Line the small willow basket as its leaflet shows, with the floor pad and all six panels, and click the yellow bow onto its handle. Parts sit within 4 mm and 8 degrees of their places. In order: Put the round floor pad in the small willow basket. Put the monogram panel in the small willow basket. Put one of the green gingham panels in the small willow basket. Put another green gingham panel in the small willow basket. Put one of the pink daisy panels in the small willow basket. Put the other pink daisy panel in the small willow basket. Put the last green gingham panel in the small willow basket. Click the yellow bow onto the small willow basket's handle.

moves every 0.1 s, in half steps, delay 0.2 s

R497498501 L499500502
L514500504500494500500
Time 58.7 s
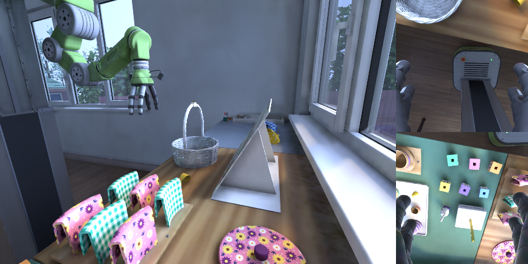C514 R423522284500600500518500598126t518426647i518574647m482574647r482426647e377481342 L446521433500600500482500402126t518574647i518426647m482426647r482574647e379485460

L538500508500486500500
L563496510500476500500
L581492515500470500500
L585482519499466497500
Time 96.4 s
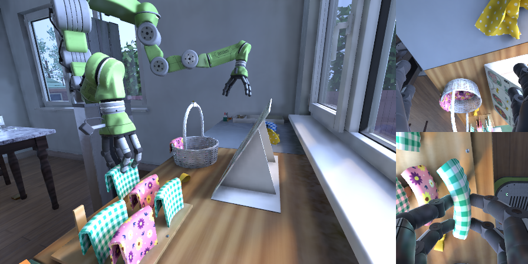C514 R446550369507600496413508549015t518484645i518515646m482515646r482484645e393499430 L554513519483597480575500434126t518574647i518426647m482426647r482574647e489464528

R523454527502490501500
R542464544502482501500
R558474564500476500500
R563482577500472500500
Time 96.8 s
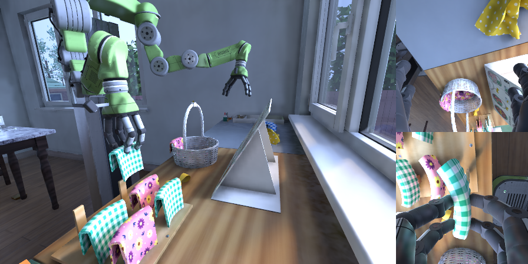C514 R452539374507600497410507542015t518484645i518515646m482515646r482484645e395495430 L554513519483597480575500434126t518574647i518426647m482426647r482574647e489464528

R556492587500468500500
R545500593502466501500
R528502601503464499500
R512500605503464499500
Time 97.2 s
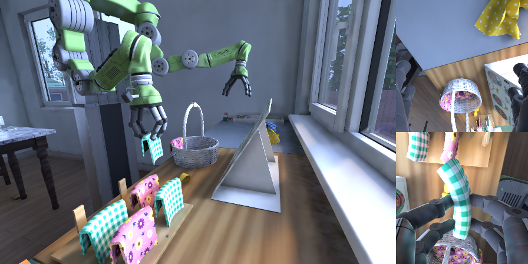C514 R464537392506600498402507521015t518484645i518515646m482515646r482484645e397494434 L554513519483597481575500434126t518574647i518426647m482426647r482574647e489464528

R496500605501462498500
R491500603501462498500
R493502597503464499500
R502504592503464499500
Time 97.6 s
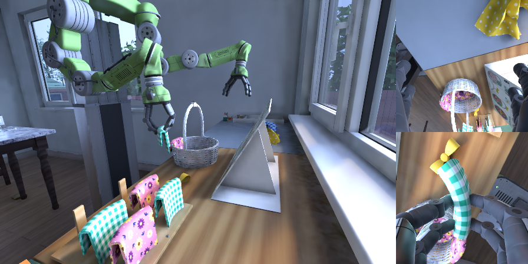C514 R465537415507600499400507493015t518484645i518515646m482515646r482484645e390495439 L554513519483597480575500434126t518574647i518426647m482426647r482574647e489464528

R513508582502464501500
R522510570502466501500
R525510554503470499500
R523508538503478499500
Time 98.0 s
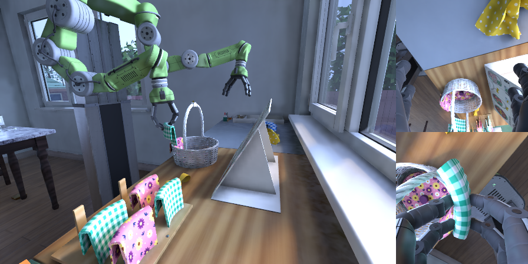C514 R468539433506600501406506468015t518484645i518515646m482515646r482484645e390495441 L554513519483597480575500434126t518574647i518426647m482426647r482574647e489464528

R512504518503488499500
R502500505
hold
hold
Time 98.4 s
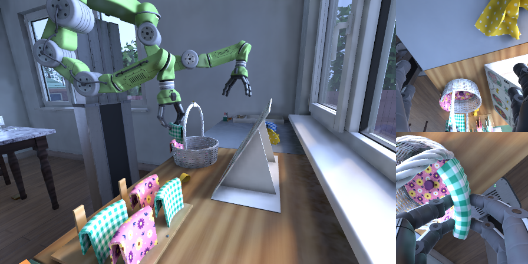C514 R471540438506600503410507458015t518484645i518515646m482515646r482484645e392496441 L554514519483597480575500434126t518574647i518426647m482426647r482574647e489464528

hold
hold
R499522497500496500500
R499544493500494500500
R499558493500496500500
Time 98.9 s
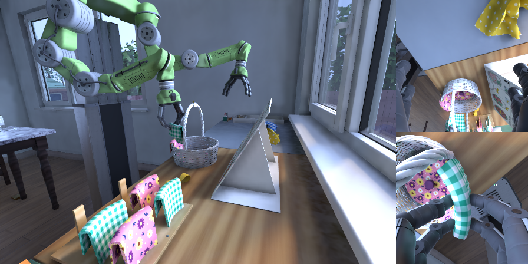C514 R471540438507600503410507458015t518484645i518515646m482515646r482484645e392496441 L554513519483597480575500434126t518574647i518426647m482426647r482574647e489464528

R497560497500498500500
R496564498500498500500
R498562499
R498550499
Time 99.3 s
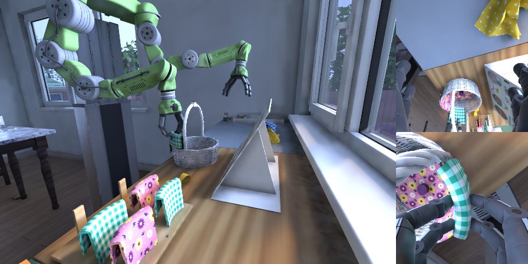C514 R471553437505600504411506455015t518484645i518515646m482515646r482484645e392501441 L554513519483597480575500434126t518574647i518426647m482426647r482574647e489464528

R497534501
R496518500
hold
hold
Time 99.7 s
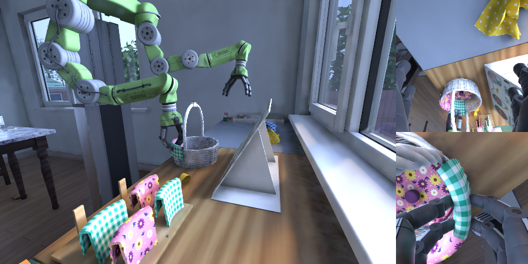C514 R472563437505600503411506455015t518484645i518515645m482515646r482484645e391503441 L554513519483597480575500434126t518574647i518426647m482426647r482574647e489464528

hold
Rt501522489i500467481m500467481r500533482
R496504498t500508497i500488496m500488496r500512496
Rt500499500i500500501m500500501r500500501
R496502498t500499500i500501500m500501500r500499500
Rt500499500i500501500m500501500r500499500
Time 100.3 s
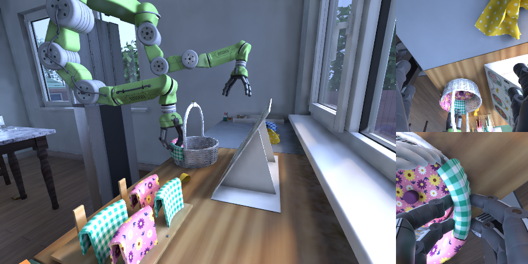C514 R472563437506600503411507455016t518483645i518516646m482515646r482483646e391503441 L554513519483597480575500434126t518574647i518426647m482426647r482574647e489464528

R498496499t500499499i500502499m500502499r500499499
R498478499t500494500i500507500m500507500r500495500
R496458498t500491501i500510500m500511500r500492500
R488452497t500493501i500507500m500508500
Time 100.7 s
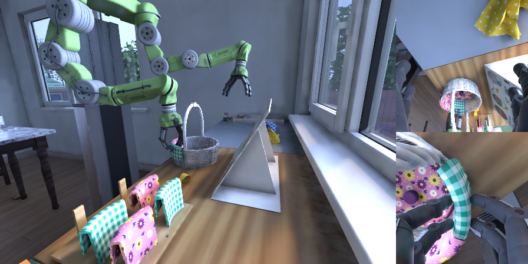C514 R472561437506600503411507455024t518480645i518520646m482519646r482480646e391503441 L554514519483597480575500434126t518574647i518426647m482426647r482574647e489464528

R479456489500504500500m500504500
R461468470500508500500i500501500
R448480449500510500500
R451490431499512502500
